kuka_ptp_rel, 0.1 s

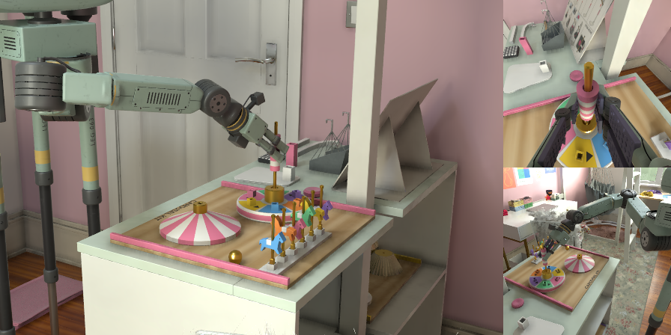R joints 44 105 -91 124 -68 29 -14, 624 317 924, 7 79 -61, 100 -8 1, 22. Torso joints 616. Base. Camera 1714 -915 1364, -66 70 -28, 72 69 1

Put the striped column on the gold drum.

PTP_REL {A1 -0.26, A2 -0.45, A3 -1.67, A4 0.11, A5 -1.30, A6 -1.17, A7 0.04}
GRIP(0.7)
